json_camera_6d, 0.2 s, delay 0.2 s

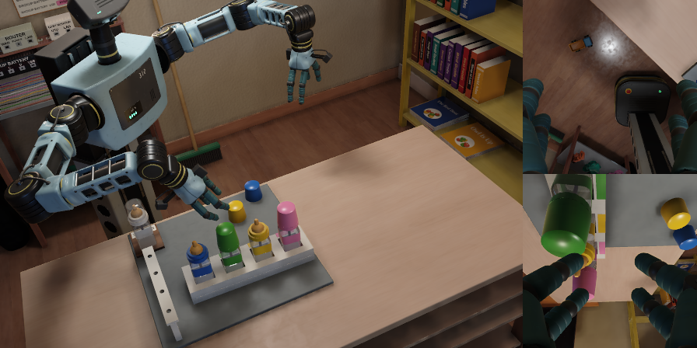R -112 72 1297, 56 46 68, -39 -58 71, 43, tips 19 -30 131, 19 29 131, -19 29 131, -19 -28 131. L 131 -263 1613, 11 76 64, -45 62 -64, 112, tips 19 66 131, 19 -66 131, -19 -66 131, -19 66 131. Base. Camera 1107, -11 -76 -64
{"right": {"position": [-0.112, 0.072, 1.297], "rotation": [-0.729, 0.669, 0.145, -0.390, -0.581, 0.714], "gripper": 0.043, "thumb": [0.019, -0.030, 0.131], "index": [0.019, 0.029, 0.131], "middle": [-0.019, 0.029, 0.131], "ring": [-0.019, -0.028, 0.131]}, "left": {"position": [0.131, -0.263, 1.613], "rotation": [0.885, 0.218, -0.412, -0.452, 0.617, -0.644], "gripper": 0.112, "thumb": [0.019, 0.066, 0.131], "index": [0.019, -0.066, 0.131], "middle": [-0.019, -0.066, 0.131], "ring": [-0.019, 0.066, 0.131]}, "base": [0.000, 0.000, 0.000]}

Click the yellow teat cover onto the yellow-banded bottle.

{"right": {"position": [-0.095, 0.045, 1.416], "rotation": [-0.862, 0.504, -0.058, -0.383, -0.572, 0.726], "gripper": 0.046, "thumb": [0.019, -0.032, 0.131], "index": [0.019, 0.031, 0.131], "middle": [-0.019, 0.032, 0.131], "ring": [-0.019, -0.032, 0.131]}, "left": {"position": [0.132, -0.263, 1.613], "rotation": [0.885, 0.219, -0.411, -0.452, 0.616, -0.645], "gripper": 0.112, "thumb": [0.019, 0.066, 0.131], "index": [0.019, -0.066, 0.131], "middle": [-0.019, -0.066, 0.131], "ring": [-0.019, 0.066, 0.131]}, "base": [0.000, 0.000, 0.000]}
